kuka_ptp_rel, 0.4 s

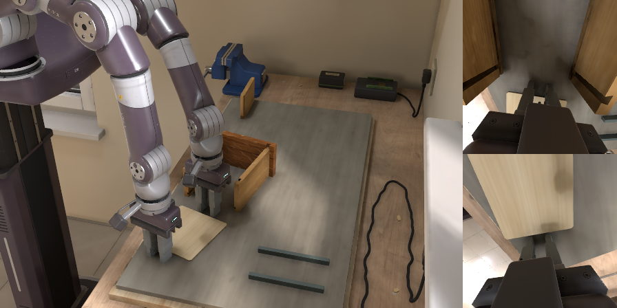R joints 19 57 34 81 1 8 -93, 409 -309 42, 1 0 -100, 96 -30 1, 24. L joints -39 85 7 48 0 40 112, 462 -136 42, 0 0 -100, 95 -30 0, 24. Torso joints 935. Base. Camera 798 -1126 846, -23 81 -53, 96 27 -1

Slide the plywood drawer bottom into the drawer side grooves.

R: PTP_REL {A1 -1.68, A2 -0.65, A3 0.07, A4 0.80, A5 -0.33, A6 -0.28, A7 2.01}
L: PTP_REL {A1 -1.00, A2 -0.37, A3 -0.17, A4 -0.01, A5 0.03, A6 0.50, A7 0.97}
L: GRIP(24.3)
